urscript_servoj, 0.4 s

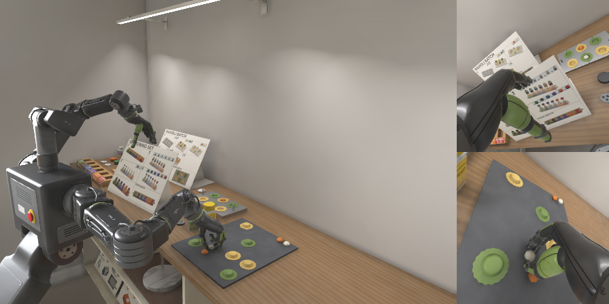R joints 87 106 -86 130 59 -73 64, 343 -478 23, 0 0 -100, 82 -57 0, 18, tips 15 30 124, 24 62 125, 6 63 125, -9 40 64, -21 39 58. L joints 133 15 -85 88 96 -97 75, 426 -13 317, 0 0 -100, -100 0 0, 96, tips 15 12 123, 21 -106 124, 4 -106 125, -13 -107 122, -28 -104 102. Torso joints 333. Base. Camera -457 -1135 645, 78 58 -25, 60 -80 3
servoj([1.5258, 1.8463, -1.5008, 2.2681, 1.0214, -1.2697, 1.1148]) # right
rq_move(208) # right
set_thumb([0.015, 0.030, 0.124]) # right
set_index([0.024, 0.062, 0.125]) # right
set_middle([0.006, 0.063, 0.125]) # right
set_ring([-0.009, 0.040, 0.064]) # right
set_little([-0.021, 0.039, 0.058]) # right
servoj([2.3276, 0.2536, -1.4852, 1.5441, 1.6772, -1.6872, 1.3030]) # left
rq_move(0) # left
set_thumb([0.015, 0.012, 0.123]) # left
set_index([0.021, -0.106, 0.124]) # left
set_middle([0.004, -0.106, 0.125]) # left
set_ring([-0.013, -0.107, 0.122]) # left
set_little([-0.028, -0.104, 0.102]) # left
set_torso([0.333])
set_base([0.000, 0.000, 0.0000])

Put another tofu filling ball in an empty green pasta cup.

servoj([1.5704, 1.7547, -1.3529, 2.2121, 1.1315, -1.4261, 1.0624]) # right
rq_move(248) # right
set_thumb([0.015, 0.035, 0.124]) # right
set_index([0.023, 0.059, 0.125]) # right
set_middle([0.006, 0.061, 0.125]) # right
set_ring([-0.010, 0.041, 0.063]) # right
set_little([-0.021, 0.040, 0.056]) # right
servoj([2.3270, 0.2550, -1.4854, 1.5443, 1.6769, -1.6867, 1.3020]) # left
